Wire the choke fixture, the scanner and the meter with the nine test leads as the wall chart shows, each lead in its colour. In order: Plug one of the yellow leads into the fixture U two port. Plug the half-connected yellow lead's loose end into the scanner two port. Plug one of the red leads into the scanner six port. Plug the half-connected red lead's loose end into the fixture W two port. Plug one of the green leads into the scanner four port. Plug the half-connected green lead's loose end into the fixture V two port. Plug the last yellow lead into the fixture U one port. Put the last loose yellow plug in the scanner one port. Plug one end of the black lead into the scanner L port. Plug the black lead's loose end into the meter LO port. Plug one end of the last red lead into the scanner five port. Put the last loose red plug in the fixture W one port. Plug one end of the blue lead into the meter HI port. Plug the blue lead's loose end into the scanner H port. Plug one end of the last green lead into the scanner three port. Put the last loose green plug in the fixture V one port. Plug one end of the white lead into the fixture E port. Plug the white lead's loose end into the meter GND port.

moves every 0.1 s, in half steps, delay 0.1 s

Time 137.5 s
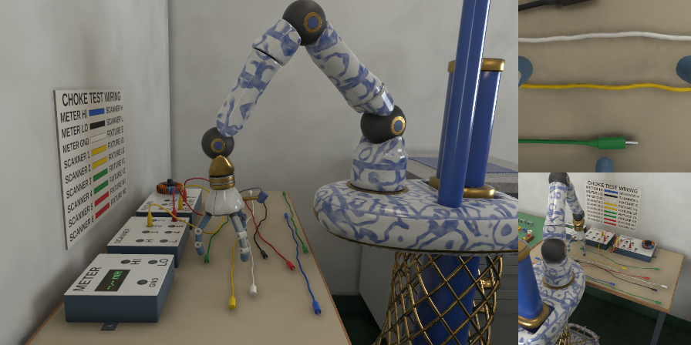C512 R481592471512599500453506412120t500432647i559534647m441534647e521463479

R500490500
R498494499
hold
hold
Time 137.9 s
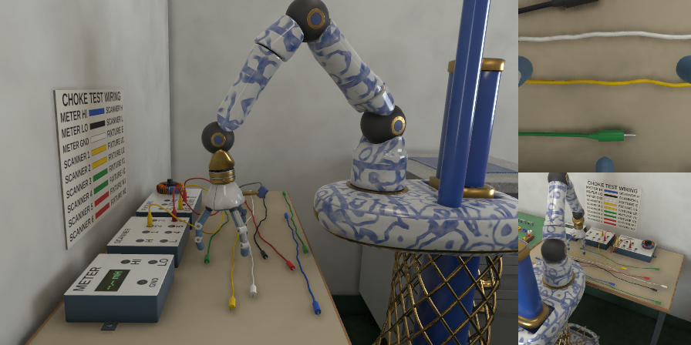C512 R481590471512599500453506412120t500432647i559534647m441534647e522462479

hold
R491500500t500507500i496498500m504497500
R481502502500502500500t500513500i491495500m509495500
R472502502502512501500i490495500m510494500
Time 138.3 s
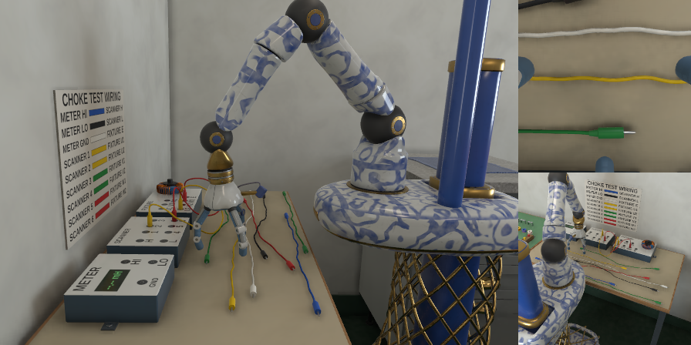C512 R479591471512599500453506412111t500438647i556532647m444532647e521463479

R470502501504526502500i490495500m510494500
R482502500505548503500t500503500i490494500m510494500
R493500501506568505500t500503500i490494500m510494500
R497500501508576506500t500505500i490494498m510494498
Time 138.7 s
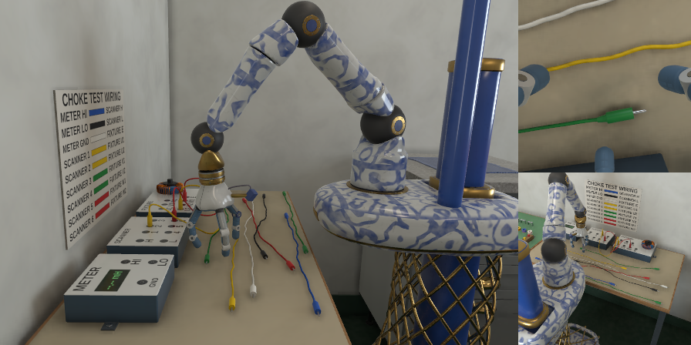C512 R475591471511599500425508434087t500446647i544525647m456525647e520465476

R497500501509580504500t500507499i490494493m510494493e515506465
R496500500509582504500t500508500i490494490m510494490
R498500499506582505500t500510496i489494488m511494488
R497498501506582505500t500512492i490494492m510495492
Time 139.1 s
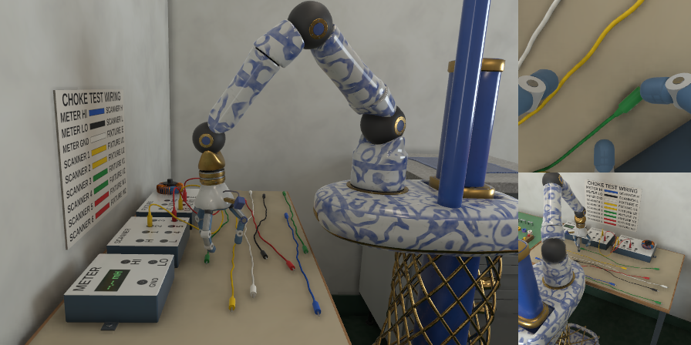C512 R474591471508600501401508491060t500455646i530517637m470517637e523467469

R497498501506582505500t500512489i497498496m503498496
R498500499506582505500t500512489i498499498m502499498
R499502502504582506500t500509493i498499499m502499499
R497500501504580506500t500505501i494497498m506497498e514512469
